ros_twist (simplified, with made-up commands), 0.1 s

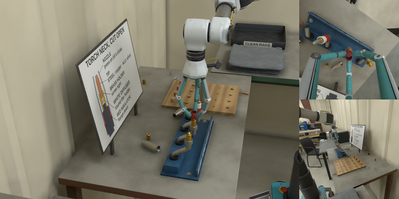R 492 279 174, -1 1 -100, 7 100 1, 17, tips 0 -15 199, 12 7 199, -13 8 199. Base. Camera 394 1449 869, 18 -86 -48, -98 -20 -2

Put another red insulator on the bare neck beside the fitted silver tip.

twist: {linear: {x: 0.001, y: 0.000, z: -0.028}, angular: {x: 0.00, y: 0.00, z: 0.00}}
gripper: {position: 0.002}
thumb: {thumb_x: 0.000, thumb_y: 0.000, thumb_z: 0.000}
index: {index_x: 0.000, index_y: 0.000, index_z: 0.000}
middle: {middle_x: 0.000, middle_y: 0.000, middle_z: 0.000}
cmd_vel: {linear: {x: 0.000, y: 0.000}, angular: {z: 0.00}}
